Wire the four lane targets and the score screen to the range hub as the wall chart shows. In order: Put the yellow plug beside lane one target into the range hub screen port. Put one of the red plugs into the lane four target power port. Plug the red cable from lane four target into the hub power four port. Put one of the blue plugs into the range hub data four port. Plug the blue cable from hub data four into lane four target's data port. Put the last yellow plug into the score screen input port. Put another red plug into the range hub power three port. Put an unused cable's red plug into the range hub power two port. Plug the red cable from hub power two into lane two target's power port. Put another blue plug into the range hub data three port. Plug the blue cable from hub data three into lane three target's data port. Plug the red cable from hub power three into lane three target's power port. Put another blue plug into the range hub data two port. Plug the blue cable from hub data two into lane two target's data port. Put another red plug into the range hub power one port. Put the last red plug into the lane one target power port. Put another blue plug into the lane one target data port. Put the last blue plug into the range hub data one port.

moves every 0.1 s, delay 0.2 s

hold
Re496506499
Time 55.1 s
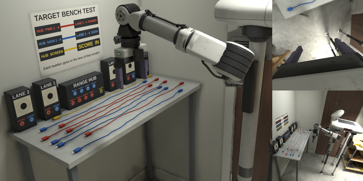C521 R493585494500600501569499572110e564557445

Re490516498
Re486523497
Re488519498
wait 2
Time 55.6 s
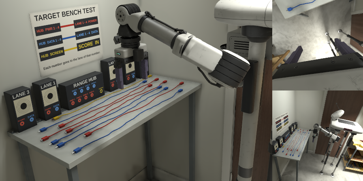C521 R493585494500600501569499572110e561562444

hold
B501500500
B508503502
B521509505
B537515509
B549520512
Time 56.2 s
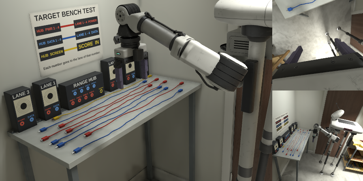C521 R493585494500600501569500572110e559564444

B556523513
B558524514
B556523513
B549520512
B539516509
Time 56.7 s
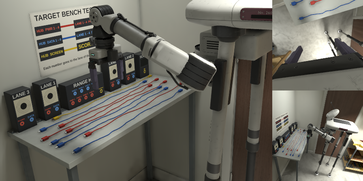C521 R469585498500600501566499575110e536564450

B525511507
hold
hold
hold
hold
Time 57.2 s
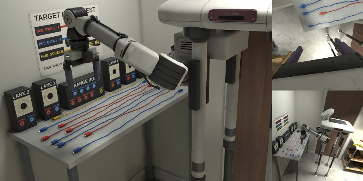C521 R450585499501600500564499577110e520564453

hold
hold
hold
R503502513501500502460e507489501
R505505528503500504460e508487502
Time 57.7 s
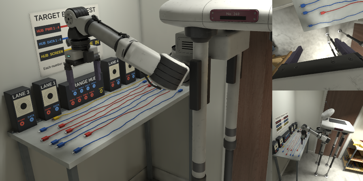C521 R451585499500600501564499577110e520564453

R508508544505500506460e503492502
R509510554507500507500e495501502
R510511560507500508460e490502503
R511511561507500508460e487502504
R511511561508501508472e480507506
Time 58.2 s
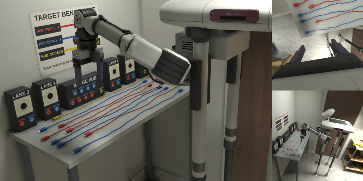C521 R453588514493600506564500577083e521561454

R510511561508501508500e476508508
R510510561508500508500e475503511
R511510560508500508500e476495516
R511509558507500508500e476492517
R510509555507501507500e476490519
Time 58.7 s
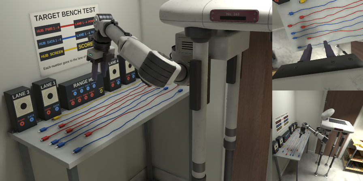C521 R458593544479596517564500577041e512562458

R508507548506501506500
R507506538505500505500
R505505526504500504500
R503503517e487504508
R501501508e491507504
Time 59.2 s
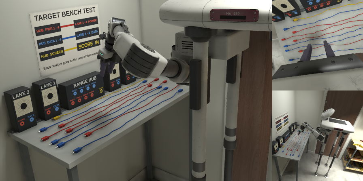C521 R462597569468591526564500577041e500557466

R500500503501500500500
hold
hold
hold
R490507500
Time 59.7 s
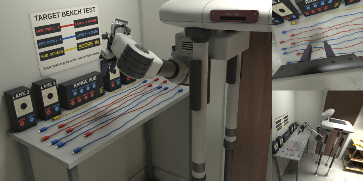C521 R462598574466590528564500577041e497559469

R479514500
R467523500
R459527500e487515505
R454530500e486515506
R453531500
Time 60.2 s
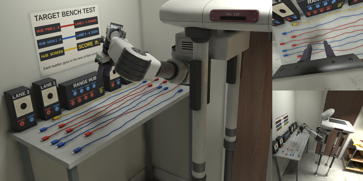C521 R455603574467590528564500577041e494562469

R454532500
R454532500
R453531500e485517511
R453531500e484517514
R453531500
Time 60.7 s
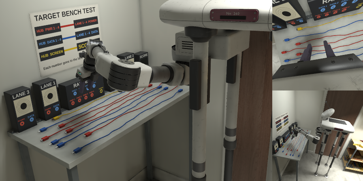C521 R432619573467590528564499577041e486571472

R453531499
R455529499
R459527500500499501500
R466523500e489512514
R473518500
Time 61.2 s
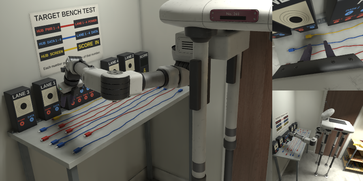C521 R409634572467590528564499577041e478582479

R481511500
R488507501
R494504500
hold
hold
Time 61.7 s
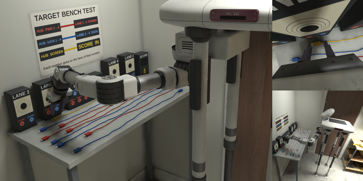C521 R397642572466590528563500577041e474587485

hold
hold
R499507499
R499514498499501500500
R500517498
R500513500
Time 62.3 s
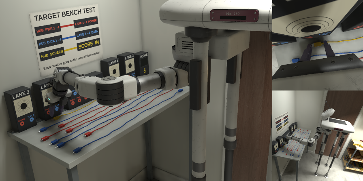C521 R396644572466590528563500577041e474587485

R500507500
hold
hold
R500500500500500500460
hold
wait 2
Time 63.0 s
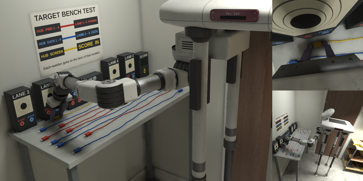C521 R396649571466590527564501577041e473590485

hold
hold
hold
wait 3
R507497502
R514493503
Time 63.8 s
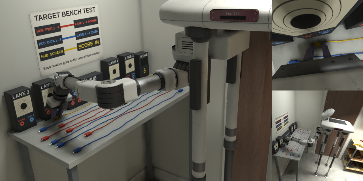C521 R396649571466590527564501577027e473590485

R521493505e504492494
R522498505e504494494
R517504504e504498494
R510507502e502501497
R504506501
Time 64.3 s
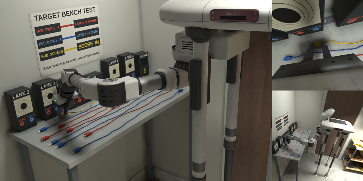C521 R404647573466590527564501577027e475588483

hold
R500500500
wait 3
R500500500501500500511
hold
hold
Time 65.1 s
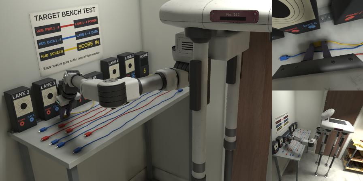C521 R405649574466590527564501577027e475588482

hold
hold
hold
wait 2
R500494500500497499500
R499489500500493499500
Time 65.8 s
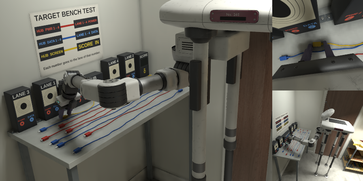C521 R405649574466590528564500577038e476589482

R499490500501488499500
R499495500501483499487
R499498500501480499500
R500499501501480500500e496492507
R500499501502480500500
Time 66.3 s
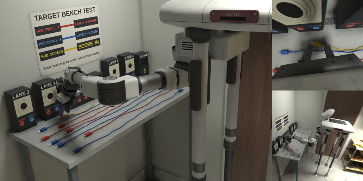C521 R405645574463590522548498588038e475587483

R500498500502479500500
R499499499502479499500
R500499500502480499500
R499499499502480500500e494494512
R500499500502480500500
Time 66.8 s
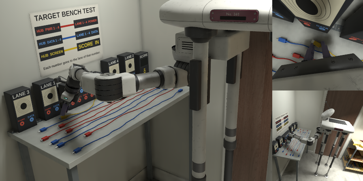C521 R405645574458590511515495599025e473585487

R500498500501479500500
R501499500502479500500
R500499500502480500500
R500499499502480501500
R500498500501480501500e494497514
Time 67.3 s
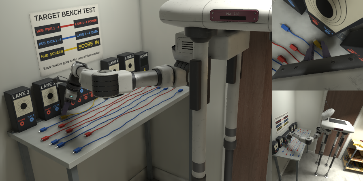C521 R405644574456590498479492597025e469583492

R501499500501479501500
R501499500502480500500
R501499500502480501500
R500499500501480501500e495500513
R500499500501482501500
